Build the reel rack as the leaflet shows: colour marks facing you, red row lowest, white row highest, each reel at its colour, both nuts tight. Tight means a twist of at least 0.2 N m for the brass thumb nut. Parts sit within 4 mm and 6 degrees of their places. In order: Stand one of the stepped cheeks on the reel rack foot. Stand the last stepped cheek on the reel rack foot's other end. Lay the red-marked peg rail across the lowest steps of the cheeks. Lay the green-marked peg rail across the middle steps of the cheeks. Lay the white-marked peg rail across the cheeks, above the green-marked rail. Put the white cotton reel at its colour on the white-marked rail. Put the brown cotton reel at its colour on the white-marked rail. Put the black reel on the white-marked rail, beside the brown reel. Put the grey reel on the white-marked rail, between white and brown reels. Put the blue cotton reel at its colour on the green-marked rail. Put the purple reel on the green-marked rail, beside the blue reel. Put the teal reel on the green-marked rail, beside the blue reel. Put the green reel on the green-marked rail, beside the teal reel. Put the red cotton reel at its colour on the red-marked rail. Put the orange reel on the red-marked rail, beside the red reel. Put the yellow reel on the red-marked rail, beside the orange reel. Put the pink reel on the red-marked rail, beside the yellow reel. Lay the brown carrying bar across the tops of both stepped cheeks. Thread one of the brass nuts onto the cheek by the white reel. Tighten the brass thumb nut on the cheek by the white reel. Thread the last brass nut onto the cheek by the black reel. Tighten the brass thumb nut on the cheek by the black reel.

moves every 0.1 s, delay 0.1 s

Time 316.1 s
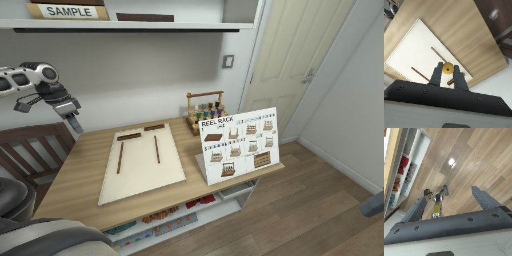C538 R610582273500600500591500458110e628532203 L385581349501600499417501556025e383526277 E526537

L487485507500493501500
L492491504500495501500
L496496502
hold
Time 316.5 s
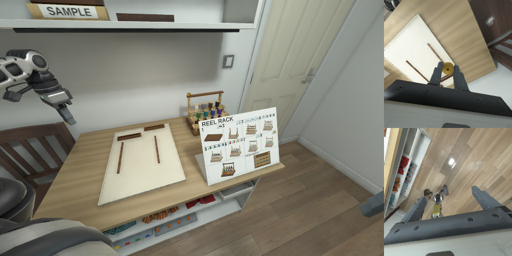C538 R610582273500600500591500458110e628532203 L379575352500600499412501548025e384529280 E526537

hold
hold
B500500497
B500500487
B500500473
